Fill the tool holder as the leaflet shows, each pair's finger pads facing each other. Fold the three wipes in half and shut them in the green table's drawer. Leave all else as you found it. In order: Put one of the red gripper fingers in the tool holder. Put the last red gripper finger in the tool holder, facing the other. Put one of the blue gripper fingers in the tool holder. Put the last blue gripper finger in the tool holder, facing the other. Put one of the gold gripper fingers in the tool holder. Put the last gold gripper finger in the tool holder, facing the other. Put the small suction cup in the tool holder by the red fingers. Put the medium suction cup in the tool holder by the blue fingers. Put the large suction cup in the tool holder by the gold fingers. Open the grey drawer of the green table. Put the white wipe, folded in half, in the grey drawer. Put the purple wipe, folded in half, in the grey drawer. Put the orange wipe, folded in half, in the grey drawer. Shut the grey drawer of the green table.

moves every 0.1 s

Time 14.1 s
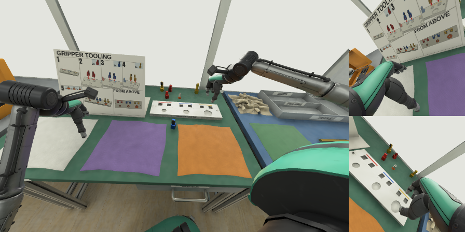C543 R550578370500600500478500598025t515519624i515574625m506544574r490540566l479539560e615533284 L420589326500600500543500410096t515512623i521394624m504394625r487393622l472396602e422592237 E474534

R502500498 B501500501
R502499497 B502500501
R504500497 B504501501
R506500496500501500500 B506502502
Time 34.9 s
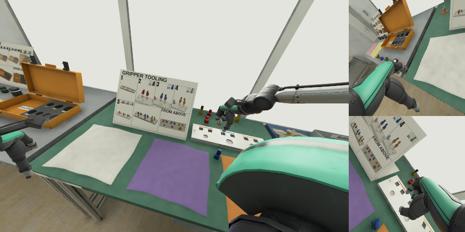C536 R561581350500600500477500597025t515519624i515574625m506544574r490540566l479539560e605497259 L398592303500600500564500423096t515512623i521394624m504394625r487393622l472396602e422595217 E460529

R506502519500504500500t501510499i501492499m500500499r500500499l500500499e511518515
R509504530500506500500t500503500i500498500m499500500r499500500l499500500e514526523
R512504538500508500500t501508499i501493499m500500499r500500499l500500499e510523530
R513504542500508500500t499498501i499502501m500500501r500500501l500500501
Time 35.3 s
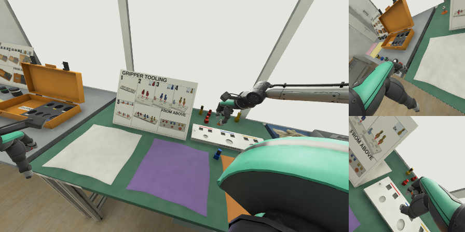C536 R565583364500600500487500599015t516526624i516569625m506544574r490540566l479539559e609506269 L398592303500600500564500423096t515512623i521394624m504394625r487393622l472396602e422595216 E460529

R512504543500508500500
R512504542501509499500
R513504542501509499500t500498500
R513504543501509500500r500500499l500500499
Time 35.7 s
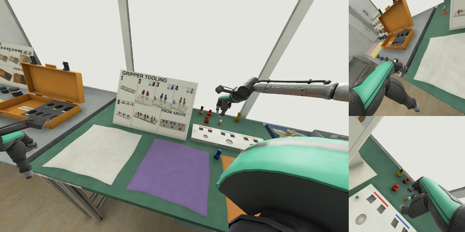C536 R570585380500600499498501600020t515523625i515572626m506543575r490540567l479539560e608512283 L398592303500600500564500423096t515512623i521394624m504394625r487393622l472396602e422595216 E460529

R513504543501509500500
R512504541501509499500
R510505538501510499500
R505507532501512499500
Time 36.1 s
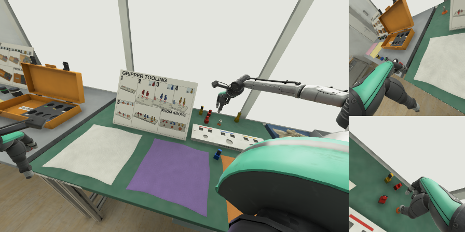C536 R575587399500600499514501599020t515522625i515572626m506543575r490540566l478539559e605521297 L398592303500600500564500423096t515512623i521394624m504394625r487393622l472396602e422595216 E460529

R500509525501514500500
R498510522501515500500
R498510521501516499500
R497510521501516499500
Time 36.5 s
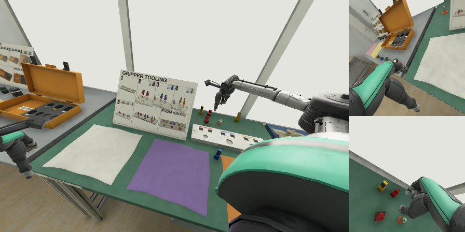C536 R574592409499600499536501593020t515522625i515572626m506543575r490540566l478539559e600533306 L398592303500600500564500423096t515512623i521394624m504394625r487393622l472396602e422595216 E460529

R497510522501515499500
R498510522501515499500
R498510520501515499500
R498507516501513499500
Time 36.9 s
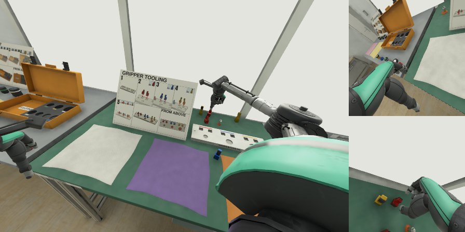C536 R573596418499600499555501583020t515522625i515572626m506543575r490540566l478539559e591547315 L398592303500600500564500423096t515512623i521394624m504394625r487393622l472396602e422595216 E460529

R498505512501509500500
R499502506
R499500502500501499500
hold
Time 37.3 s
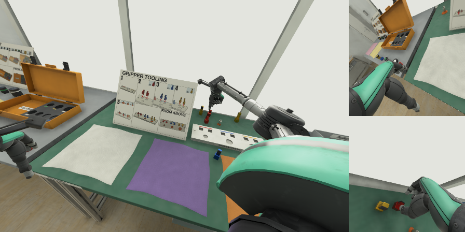C536 R573597420500600500560501580020t515522625i515572626m506543575r490540566l478539559e585551319 L398592303500600500564500423096t515512623i521394624m504394625r487393622l472396602e422595216 E460529

hold
hold
hold
R501502498
R502505497
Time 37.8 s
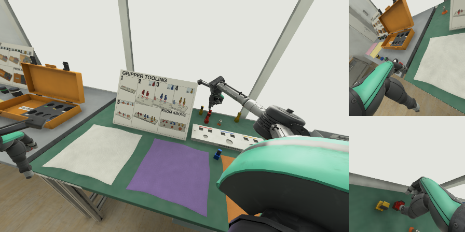C536 R573598420500600500560500580020t515522625i515572626m506543575r490540566l478539559e585551319 L398592303500600500564500423096t515512623i521394624m504394625r487393622l472396602e422595216 E460529

R502507495501500500500
R502510494
R502511495
R501512498
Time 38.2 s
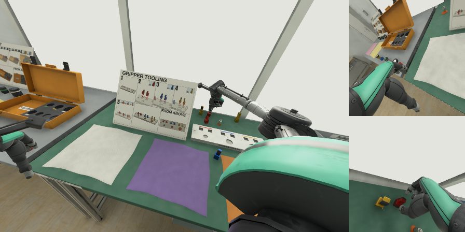C536 R574602418500600500560499580020t515522625i515572626m506543575r490540566l478539559e588551317 L398592303500600500564500423096t515512623i521394624m504394625r487393622l472396602e422595216 E460529

R501510499
R500507500
R500503500
hold
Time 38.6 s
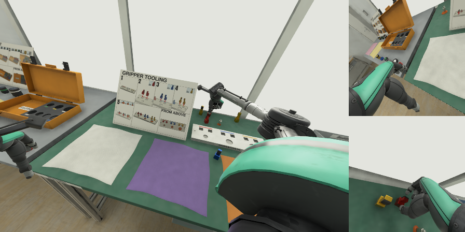C536 R574605418500600500560500580020t515522625i515572626m506543575r490540566l478539559e588551317 L398592303500600500564500423096t515512623i521394624m504394625r487393622l472396602e422595216 E460529

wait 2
Rt500506500i500493500
hold
Rt500506500i500493500
Rt500505500i501493500
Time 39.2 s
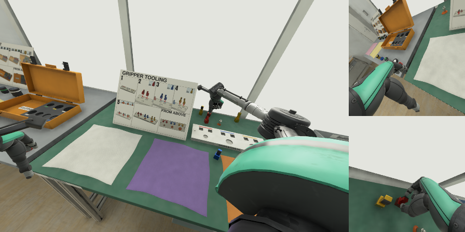C536 R574605418500600500560500580012t515528625i515565626m506543575r490540566l478539559e588551317 L398592303500600500564500423096t515512623i521394624m504394625r487393622l472396602e422595216 E460529

Rt500505500i501493500
Rt500505500i501493500
Rt500505500i501493500
Rt500501500i501493500
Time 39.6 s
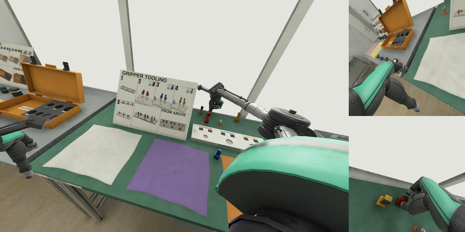C536 R574605418500600500560500580004t515532625i516558626m506544575r490540566l478539559e588551317 L398592303500600500564500423096t515512623i521394624m504394625r487393622l472396602e422595216 E460529

Rt500505498i500494498m500500499
Rt501513496i502488495m500500497r500500498l501500498
Rt502521492i503482491r500500497
Rt503522492i504481491m500500497l501500497
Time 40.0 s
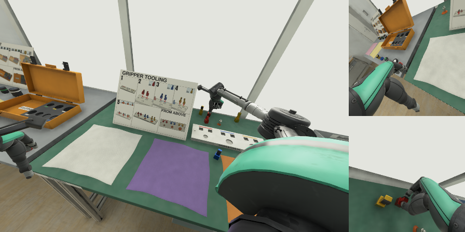C536 R574605418500600500560500580002t515533625i516555626m506544572r490540564l479539558e588551317 L398592303500600500564500423096t515512623i521394624m504394625r487393622l472396602e422595216 E460529

Rt503523492i504481492m500500497r500500497
Rt502521493m500500497r500500497l501500498
Rt503521493m500500497l500500498
Ri503479491m500500497r500500497l500500498
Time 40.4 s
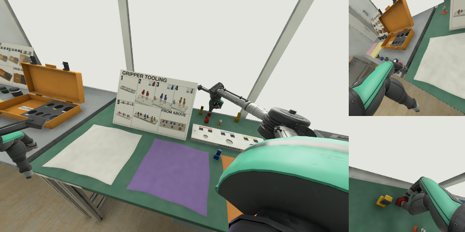C536 R574605418500600500560500580001t514534624i516556626m506544569r490540561l479539555e588551317 L398592303500600500564500423096t515512623i521394624m504394625r487393622l472396602e422595216 E460529

hold
R500495499m500500497r500501497l500501498
R500488500
R501478498500498500500t505520493m500500497l500501498
